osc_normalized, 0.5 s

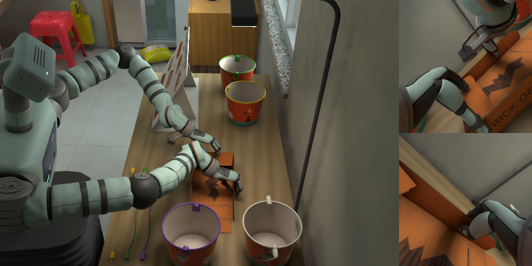R 665 31 26, 21 -7 -97, 92 -32 22, 0, tips 10 35 102, 18 41 105, 1 45 105. L 600 177 58, 23 -15 -96, -94 22 -26, 69, tips 13 24 97, 14 -59 104, 3 -56 104. Base. Camera 466 -904 1041, 7 78 -63, 100 -9 0

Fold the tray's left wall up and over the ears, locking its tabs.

[0.000, 0.000, 0.000, 0.000, 0.000, 0.000, 1.00, 0.000, 0.000, 0.000, 0.000, 0.000, 0.000, 0.000, 0.000, 0.000, 0.007, 0.016, -0.092, 0.222, 0.323, -0.171, -0.82, -0.005, 0.012, -0.009, 0.000, 0.000, 0.000, 0.006, -0.010, 0.013, 0.000, 0.000, 0.000]
